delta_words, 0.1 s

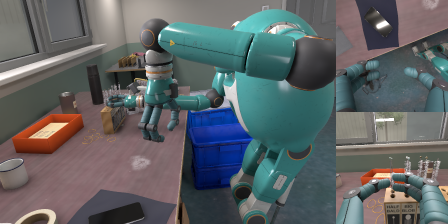R -320 360 1172, -99 -4 10, 10 -1 99, 3, tips 0 -12 130, 12 9 131, -12 9 131. L -31 273 573, -2 100 1, 52 0 86, 46, tips 0 32 130, 12 -31 131, -12 -31 131. Base. Camera 1273, -3 35 94, 100 8 0

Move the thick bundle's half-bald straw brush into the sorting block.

R right 1 down 1 near 1 open 2t500498500i500501500m500502500 L right 0 close 1t500500500i500500500m500500500 B500500500
